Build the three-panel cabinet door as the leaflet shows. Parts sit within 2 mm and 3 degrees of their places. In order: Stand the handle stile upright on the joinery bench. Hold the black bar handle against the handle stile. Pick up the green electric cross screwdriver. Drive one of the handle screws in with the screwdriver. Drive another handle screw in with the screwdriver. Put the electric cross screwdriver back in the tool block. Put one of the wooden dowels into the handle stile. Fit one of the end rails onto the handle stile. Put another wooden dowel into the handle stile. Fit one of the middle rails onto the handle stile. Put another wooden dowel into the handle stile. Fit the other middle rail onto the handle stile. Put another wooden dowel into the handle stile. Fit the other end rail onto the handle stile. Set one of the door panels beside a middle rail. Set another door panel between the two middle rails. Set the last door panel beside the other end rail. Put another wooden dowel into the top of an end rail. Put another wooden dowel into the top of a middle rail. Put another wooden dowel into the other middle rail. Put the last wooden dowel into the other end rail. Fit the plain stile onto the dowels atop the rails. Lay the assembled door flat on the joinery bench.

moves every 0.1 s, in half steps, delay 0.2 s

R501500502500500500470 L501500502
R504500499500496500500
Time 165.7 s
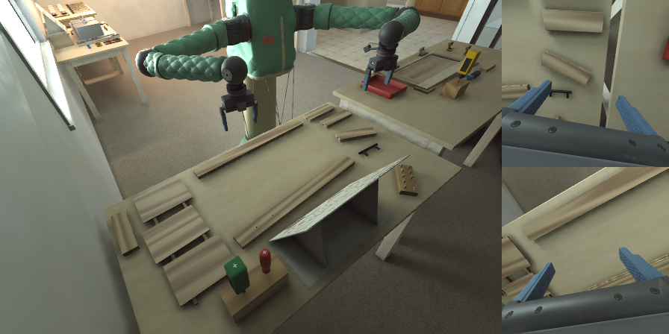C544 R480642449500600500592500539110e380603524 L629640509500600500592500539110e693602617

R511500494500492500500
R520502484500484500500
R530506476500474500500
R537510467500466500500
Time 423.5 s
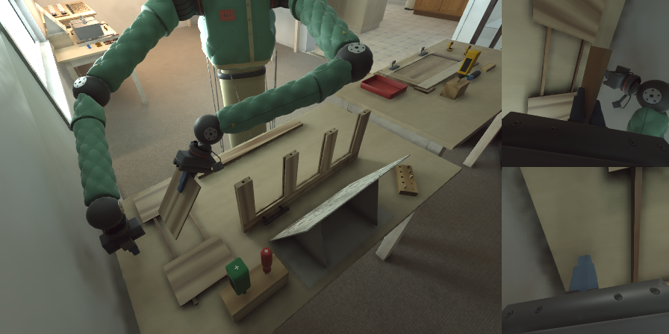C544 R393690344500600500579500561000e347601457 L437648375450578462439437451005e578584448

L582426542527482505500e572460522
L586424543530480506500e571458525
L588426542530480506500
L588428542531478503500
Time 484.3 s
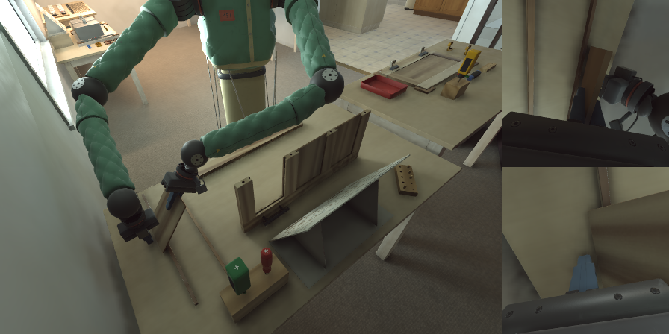C544 R398696357500600500582500558000e341605464 L420669373449578464437437455005e558605451

R485436493e492474495 L545414513513472495500
R497448499e498482494 L542408510516468496500
R501464502 L544400505516464496500
R503482503 L544402505513462495500
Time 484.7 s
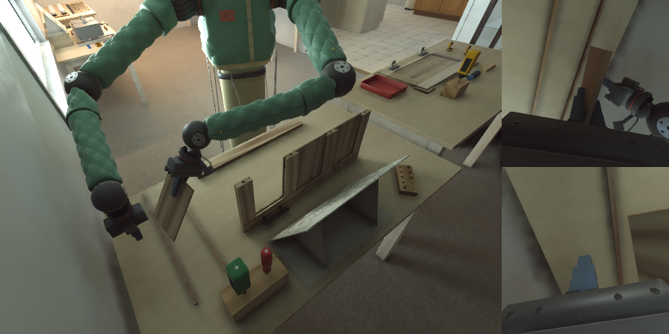C544 R394684355500600500582500558000e338599464 L429654376456582462443442441005e566599450

L542398504511462496500
L543400506511460496500
L544400503509460497500e506444487
L546400502508460497500e506442487
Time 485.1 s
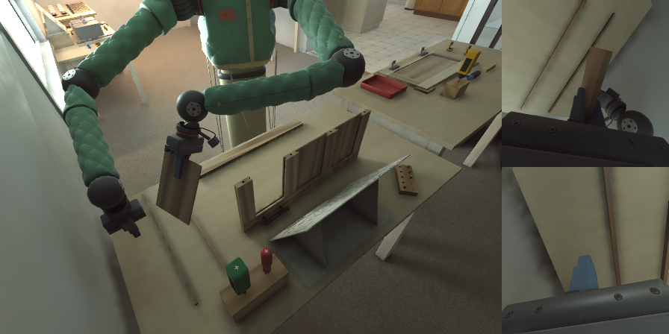C544 R394680355500600500582500558000e337597464 L438634376469586460460450423005e570589448

L549400501508460497500e504440488
L552404502505460496500e505448492
L556402501503460497500e506448493
L562408501501458497500e511450496
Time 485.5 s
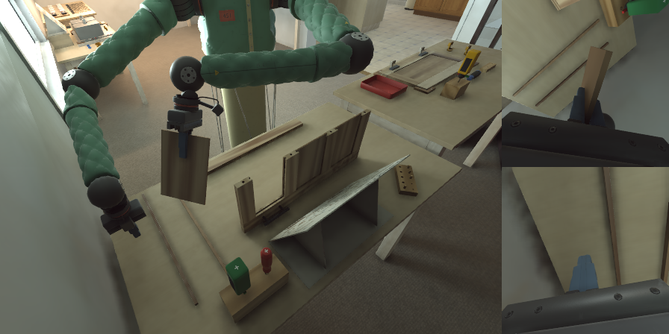C544 R394680355500600500582500558000e336597464 L447614377483589458483456412005e573577445

L570412500501458497500
L583428499499458498500
L592448500499460496500
L602478499497460497500
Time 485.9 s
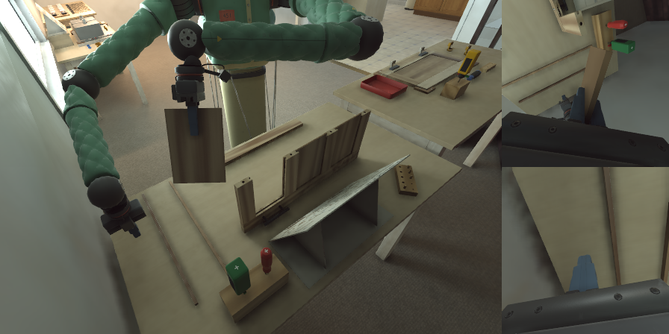C544 R394680355500600500582500558000e337597464 L460595376498590456508457410005e577567445

L604502498495460498500
L606520497493460498500e553510521
L596524501493464498500e548510521
L573520503493474498500e536510517
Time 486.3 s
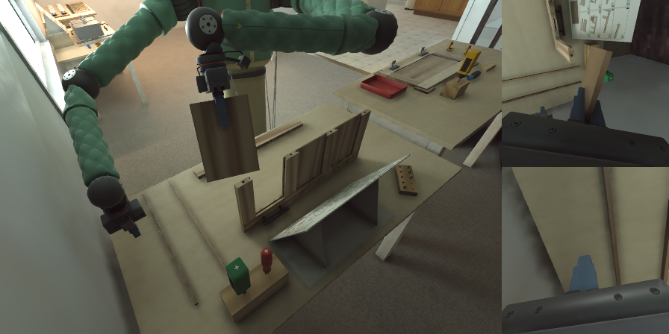C544 R394680355500600500582500558000e336597464 L480592375512589455532454417005e587564448

L550512503495482498500e523506511
L524504502
hold
hold
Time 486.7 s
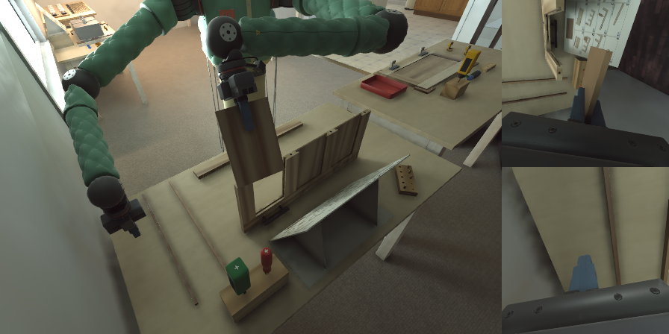C544 R394680355500600500582500558000e336597464 L494595375521586454546450426005e595565452

L503500503
hold
hold
hold
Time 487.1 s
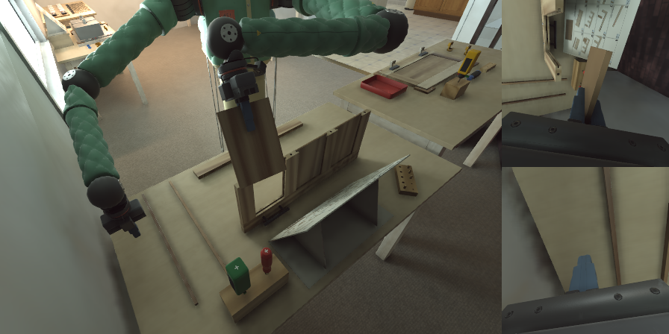C544 R394680355500600500582500558000e336597464 L494595375521587455546450426005e596565452

L501500504
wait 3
B497497503
B489488510
B479476520
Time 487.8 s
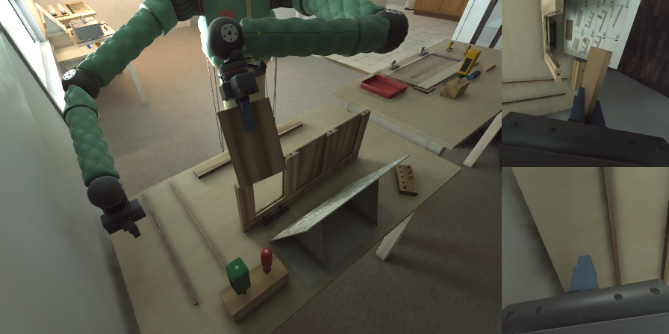C544 R394680355500600500582500558000e336597464 L494596375521587455546450426005e596565452

B471466528
B466460534
B466459534
B471466528
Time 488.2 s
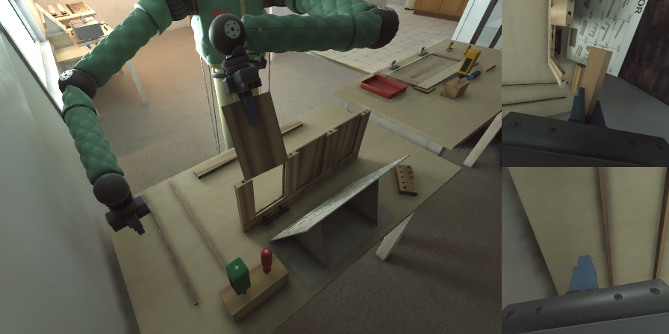C544 R397680358500600500578500563000e333597464 L496595385524587456550450429005e594565465

R505504496 B479476520
B490489509
hold
hold
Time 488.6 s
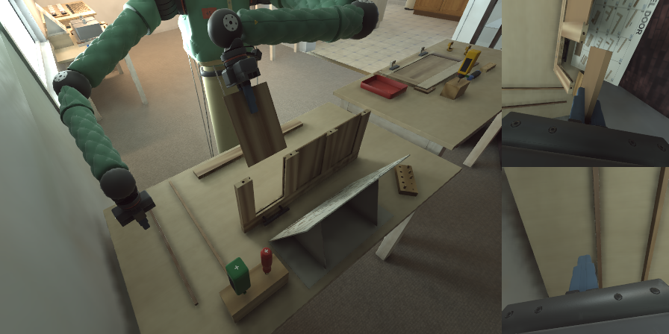C544 R400680362500600500573500568000e329597462 L496595396527586458555450433005e588566485

hold
hold
hold
hold
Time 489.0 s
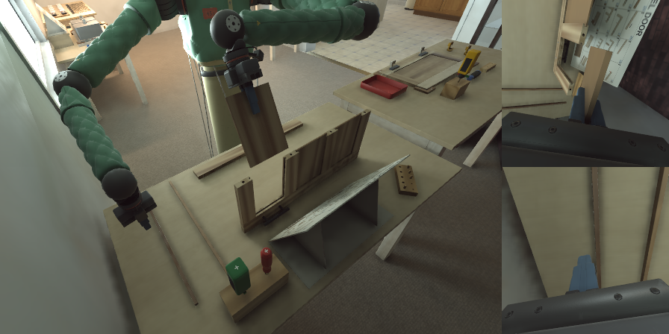C544 R400680362500600500573500568000e329597462 L497596396527587458555450433005e587565486

hold
L501502502
L499504503
L499512503
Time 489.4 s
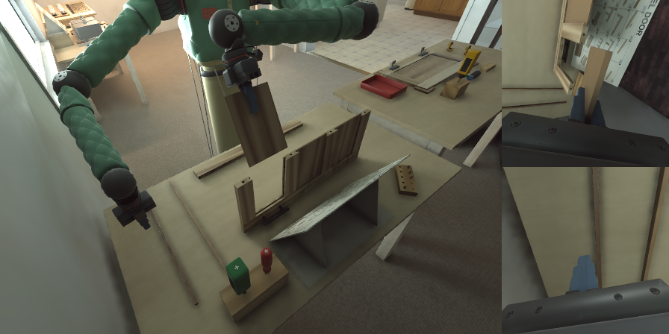C544 R400680362500600500573500568000e328597462 L497596396527587458555450433005e587565486

L501522502
L503532503
L503536503
L501528504
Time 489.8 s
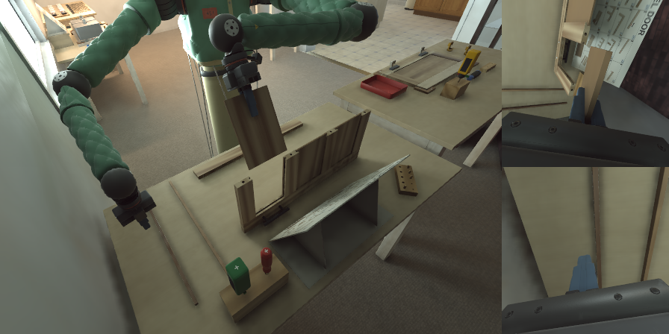C544 R400680362500600500573500568000e328597462 L496599396527586458555450433005e587567486

L501516504
L501508504
hold
hold
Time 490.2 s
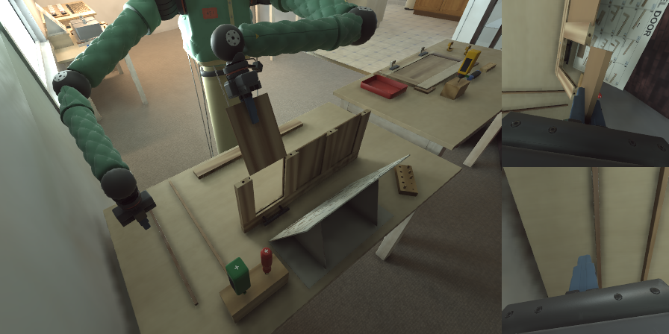C544 R400680362500600500573500568000e328597462 L496604396527586458555450433005e587570486

hold
hold
hold
L499500503
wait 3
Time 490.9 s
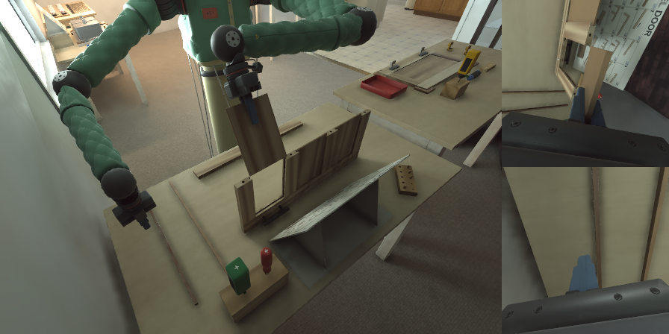C544 R400680362500600500573500568000e328597462 L496604396527587458555450433005e587570486

L501502504
L502506506498498501500
L501508504
L503508503
L500508506
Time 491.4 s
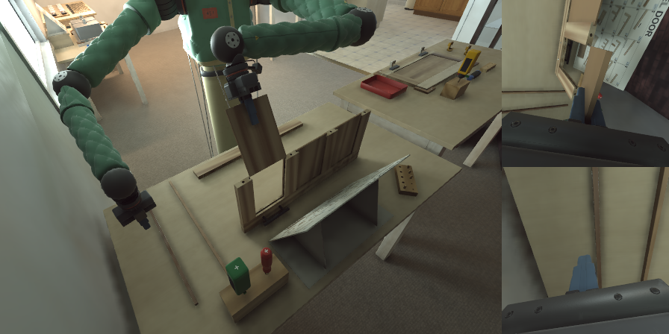C544 R400680362500600500573500568000e328597462 L496605396527586458556450434005e587571486

L497508510
L497506510
L499502509
L505500507501500502500
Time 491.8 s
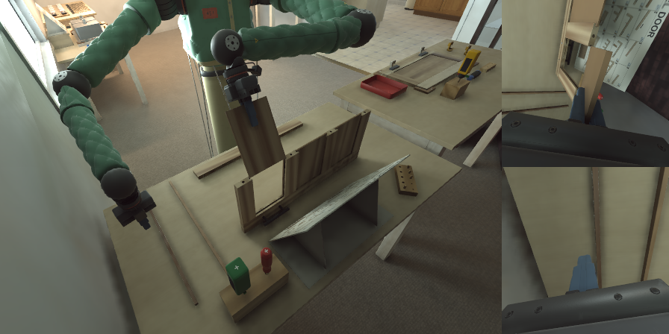C544 R400680362500600500573500568000e328597462 L495607397527586458556450434005e587572486

L508498504503500503500
L510496498508500505500
L511494494512502508500
L514492486517502511500
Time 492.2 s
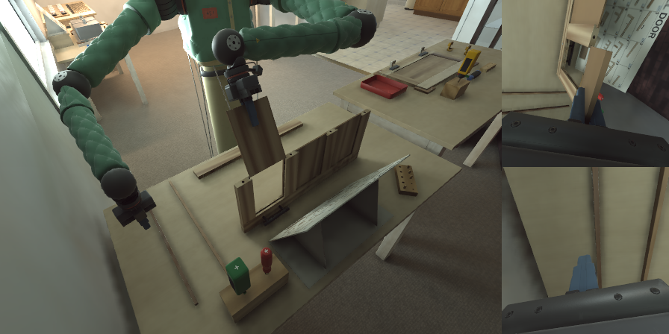C544 R400680362500600500573500568000e328597462 L496607397526587459556452433005e588572487

L516490481522500513500
L514494480521500509500
L509498484517500505500
L505500492511502502500e486494490
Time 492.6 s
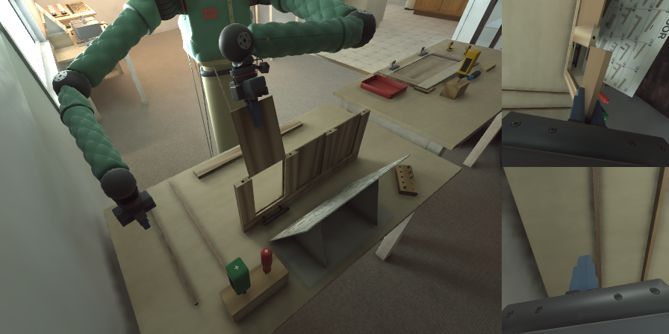C544 R400680362500600500573500568000e328597462 L499605393518594471559466427005e587572487

L504500499508502504500e491492493
L504500500506504504500
L506500498508506504500
L509500495511504507500
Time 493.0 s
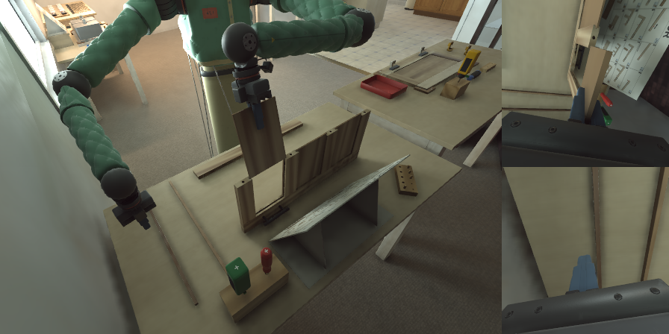C544 R400680362500600500573500568000e328597462 L499605391516596477559472424005e585571485

L510500492512502508500
L513500489514502510500
L512502485514502510500
L513504483517500511500
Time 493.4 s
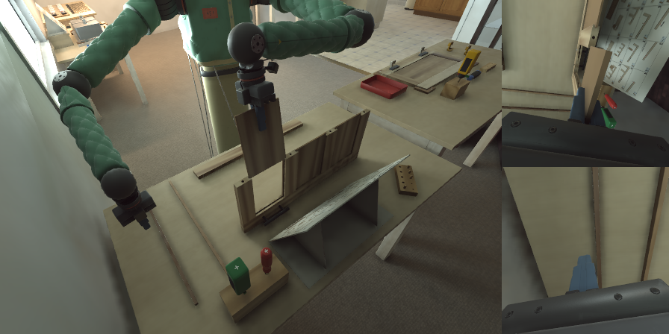C544 R400680362500600500573500568000e328597462 L501605389510598484558481421005e585571485

L515506482514498510500
L515506484512498510500
L515508488510498509500
L509504495507500506500
